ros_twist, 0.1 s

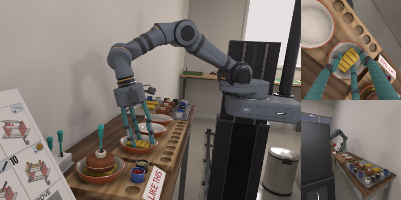R 453 -395 45, 1 30 -95, 0 95 30, 60. Base. Camera 1154 -192 359, -94 -24 -22, -26 96 5

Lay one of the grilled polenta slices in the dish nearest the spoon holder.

twist: {linear: {x: 0.000, y: 0.000, z: 0.000}, angular: {x: 0.00, y: 0.00, z: 0.00}}
gripper: {position: 0.069}
cmd_vel: {linear: {x: 0.000, y: 0.000}, angular: {z: 0.00}}
